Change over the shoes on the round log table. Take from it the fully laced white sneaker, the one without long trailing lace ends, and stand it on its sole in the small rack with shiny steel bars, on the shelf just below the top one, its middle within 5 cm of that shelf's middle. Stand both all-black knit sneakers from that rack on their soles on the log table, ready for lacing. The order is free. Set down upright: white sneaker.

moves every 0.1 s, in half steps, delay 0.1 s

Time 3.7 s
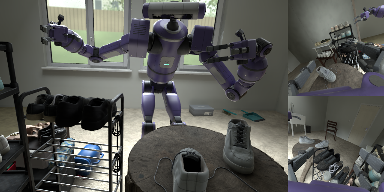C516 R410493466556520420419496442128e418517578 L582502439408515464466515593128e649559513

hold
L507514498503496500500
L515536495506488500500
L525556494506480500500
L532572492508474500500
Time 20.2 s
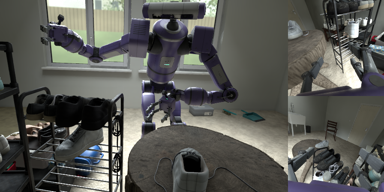C516 R410493466557520420419496442128e418517578 L531594485445535424418495557087e651561526

L603496511500498500500e584420520
L599494509500496500500e574418518
L594494510e564418517
L584496508e551424516
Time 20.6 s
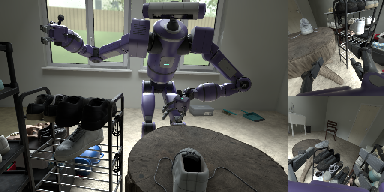C516 R410493466557520420419496442128e418517578 L554592487446535423417494556087e669542530

L572498506497498500500e540434511
L548498505
L520500502500498500500
hold
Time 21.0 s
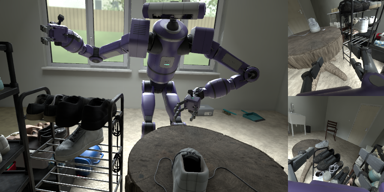C516 R410493466556520420419496442128e418517578 L567592488446534423417495555087e675532531

hold
hold
hold
hold
L499502501
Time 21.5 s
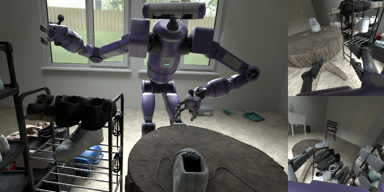C516 R410493466556520420419496442128e418517578 L567592488447534422417495555087e675532531

hold
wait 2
L499498499
L499496499e499498510
R500502500 L500492500e500494520
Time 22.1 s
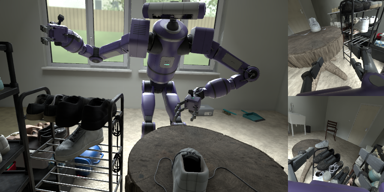C516 R410493466556520420419496442128e418517578 L567592488447534422417495555087e675532532

R500502500e501496501 L501488501e500490523
Re503494503 L500484500e499486521
Re503492503 L500482500e499482521
Re503490503 L500480500e498480520
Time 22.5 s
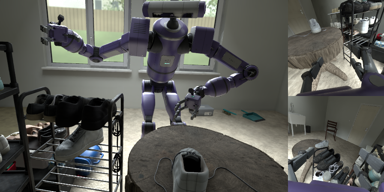C516 R410493466556520420419496442128e419516579 L567589488447534422417495555087e675529537

Re504488504 L500476500e498476520
R500502500e504488504 L500472500e498474520
Re504486504 L501470499499500499500e498472520
Re506486503 L500468500e498468520
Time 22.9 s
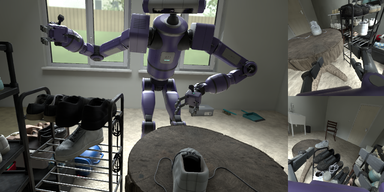C516 R410494466557520420419496442128e420513580 L567583488447534422416495555087e675523541

Re506484503 L500466500e498466520
Re506482503 L501464501e498464520
Re506482503 L500460500e499464518
Re506482503 L500458500e499464518
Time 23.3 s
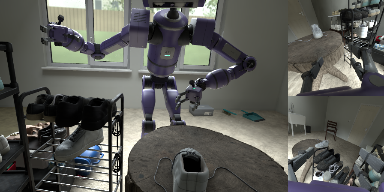C516 R410494466557520420419496442128e421510580 L567575488447534422417495555087e674515546

Re507484501 L500458500e499464518
Re507484501 L500458500e499462518
Re507482501 L500456500e497462517
Re507480501 L499454499e499462516
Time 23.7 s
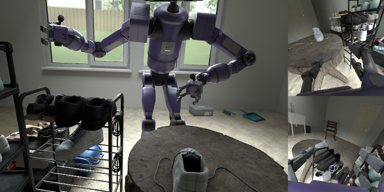C516 R410494466557520420419496442128e423506580 L567565488447534422417496555087e674506550

Re507480501 L500458500e499464516
Re508482500 L500462500e497466514
Re508482500 L500462500e497466514
Re508480500 L500462500e497466514
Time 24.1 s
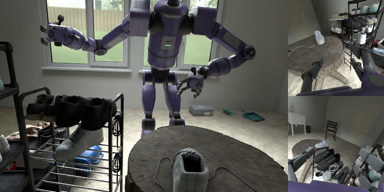C516 R410494466557520420419496442128e425502580 L567556488447534422417495555087e674498553

Re508480500 L500462500e497464514
Re510480498 L500462500e496464516
Re508480497 L500460500e496464516
Re508480497 L500462500e496464516
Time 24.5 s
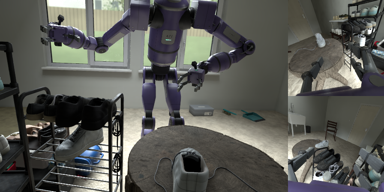C516 R410494466556520420419496442128e427498580 L567547487447534422417495555087e674490556

Re508478497 L500464500e495466517
R500500500e508478497 L500466500e493466519
Re508478497 L500470500e493466519
Re507480498 L500474500e493470516
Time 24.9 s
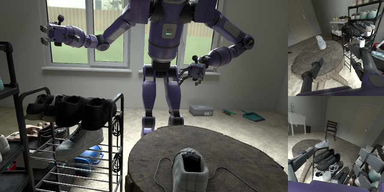C516 R410494466557520420419496442128e429493579 L567539487447534422417495555087e672482560

Re506484497 L500476500e495476514
R500498500e504486499 L500478500e496482516
Re503488500 L501482501e497484514
Re503490500 L501486501e496488513
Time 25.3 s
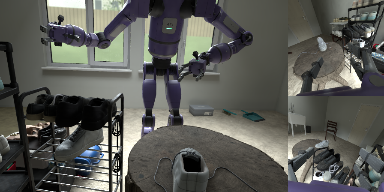C516 R410494466557520420419496442128e430490579 L567534488447534422416495555087e671478564

L500490500e496492513
L499494501e496496513
Le497498509
hold
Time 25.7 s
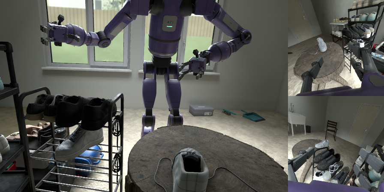C516 R410494466556520420419496442128e430489579 L567532488447534422417495555087e670477566

hold
R512506484506506503460
R526516467514512505500
R536524457520516508500
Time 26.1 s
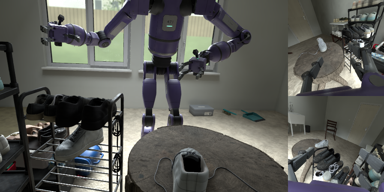C516 R412495463554524419417497444128e431489580 L567532488447534422417495555087e670477566

R543526450521518510500
R547528445524522509500
R547530445524522509500
R547530445524522509500e464466479
